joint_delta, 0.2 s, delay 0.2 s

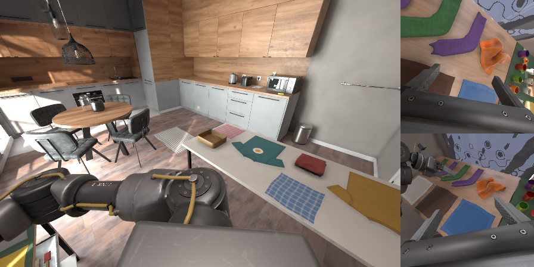R joints 80 11 -84 93 -44 0 78, 510 147 1049, 0 79 -62, 100 0 0, 110. L joints -3 4 22 134 28 -102 16, 400 442 903, 50 17 -85, 78 -51 36, 110. Torso joints 787. Base. Head -86 29. Camera 57 -90 1510, 6 -88 -48, -100 -7 0

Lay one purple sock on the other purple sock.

R500500500501500500500500 L532534564487529476575500 B500500500
